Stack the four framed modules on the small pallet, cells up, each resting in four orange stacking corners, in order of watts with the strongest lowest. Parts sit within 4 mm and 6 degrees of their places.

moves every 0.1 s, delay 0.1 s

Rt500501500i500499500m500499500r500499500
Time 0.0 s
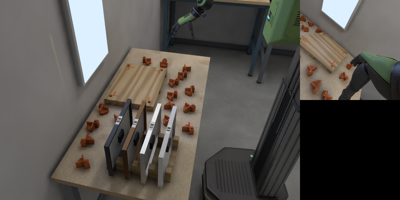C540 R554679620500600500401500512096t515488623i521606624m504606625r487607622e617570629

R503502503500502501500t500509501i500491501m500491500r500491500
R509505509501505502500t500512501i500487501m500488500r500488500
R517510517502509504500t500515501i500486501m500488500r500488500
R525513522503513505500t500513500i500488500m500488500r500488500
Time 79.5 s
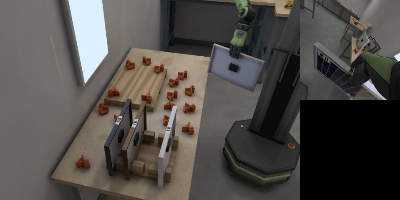C540 R623687571501600502444502417000t515538623i521551625m503550623r487548621e631609660

R501506468500518500500
R497504456500513499500
R493502448501509497500
R489501444502505496500
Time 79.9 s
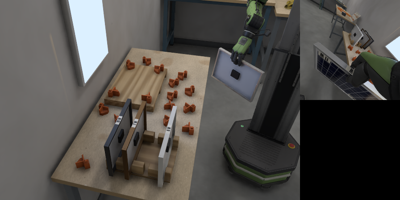C540 R623690557503600503426504433000t515538623i521551625m503550623r487548621e661639646

R489499447503501495500
R490497455504499495500
R492496467503499496500
R495495476502499497500
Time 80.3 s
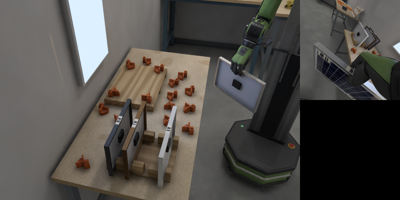C540 R619691535510599508426513434000t514538623i521551625m503550623r487548621e665656615

R498496487
R500497495500499500500
hold
hold
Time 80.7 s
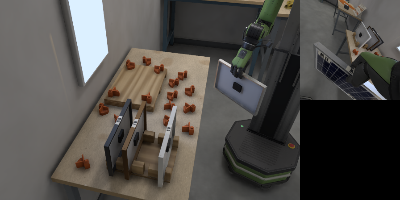C540 R618691530512599510427516434000t514538623i521551625m503550623r487548621e663658605

R498496491501499499500
R496495479503498496500
R495494465506496494500
R496494456508493491500
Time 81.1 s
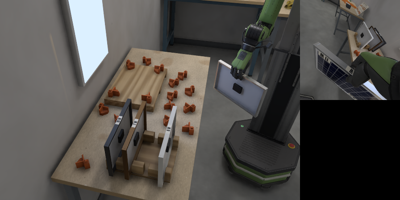C540 R617690525516598513429521433000t514538623i521551625m503550623r487548621e661659599

R499494452512488489500
R502494454514483488500
R503493463515479488500
R501494475515478490500
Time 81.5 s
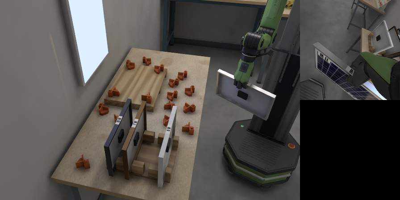C540 R616688506527589536450545426000t514538623i521551625m503550623r487548621e653656570

R494495487514477492500
R485495495513476493500
R472493503512475495500
R460491509510474496500
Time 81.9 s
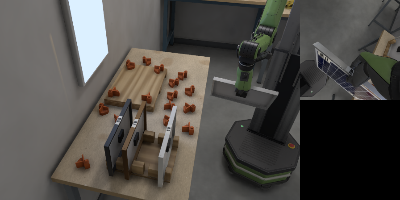C540 R612687502519576562484565426000t514538623i521551625m503550623r487548621e644646552

R452488514509475497500
R448485518507477497500
R448482521506479498500
R449480523504481499500
